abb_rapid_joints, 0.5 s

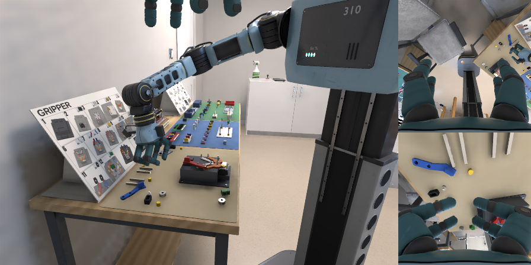R joints 61 47 -78 77 -95 78 -12, 494 -259 73, -14 17 -98, -78 -63 0, 25, tips 19 -20 109, 19 21 109, -19 20 109, -19 -20 109. L joints 113 10 -92 49 -74 106 -49, 563 86 448, 0 0 -100, 0 -100 0, 112, tips 19 66 131, 19 -66 131, -19 -66 131, -19 66 131. Torso joints 784. Base. Camera 695 350 401, -47 -82 -33, -87 50 0
T_ROB_R: MoveAbsJ [60.7,46.8,-78.5,76.5,-94.8,77.9,-11.9], vmax, fine, tool0;
T_ROB_R: g_MoveTo 24.6;
T_ROB_R: Set_thumb [18.6,-20.2,109.0];
T_ROB_R: Set_index [18.6,20.6,109.1];
T_ROB_R: Set_middle [-18.6,20.2,109.2];
T_ROB_R: Set_ring [-18.6,-19.9,109.3];
T_ROB_L: MoveAbsJ [113.0,10.3,-91.9,49.3,-74.0,106.3,-48.9], vmax, fine, tool0;
T_ROB_L: g_MoveTo 111.7;
T_ROB_L: Set_thumb [18.6,66.1,131.0];
T_ROB_L: Set_index [18.6,-66.1,131.0];
T_ROB_L: Set_middle [-18.6,-66.1,131.0];
T_ROB_L: Set_ring [-18.6,66.2,131.0];
Set_torso [784.3];
Set_base [0.0,0.0,0.0];

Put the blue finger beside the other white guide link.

T_ROB_R: MoveAbsJ [57.8,38.1,-75.6,59.2,-92.4,68.7,8.6], vmax, fine, tool0;
T_ROB_R: g_MoveTo 24.7;
T_ROB_R: Set_thumb [18.6,-20.1,109.1];
T_ROB_R: Set_index [18.6,20.9,109.1];
T_ROB_R: Set_middle [-18.6,20.6,108.6];
T_ROB_R: Set_ring [-18.6,-19.7,108.7];
T_ROB_L: MoveAbsJ [113.0,10.3,-91.8,49.4,-73.9,106.4,-48.9], vmax, fine, tool0;
Set_base [0.1,0.0,0.0];
